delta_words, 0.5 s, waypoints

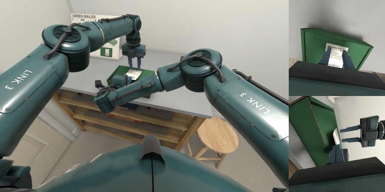R -76 337 428, 27 25 93, 7 -97 24, 0. L -53 329 529, -1 100 0, 96 1 -27, 36. Base. Head 3 47. Camera 435, 0 73 68, 100 0 0

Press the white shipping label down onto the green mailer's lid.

R right 0 tipaway 0 close 1 L left 1 down 25 tipright 1 B501500500
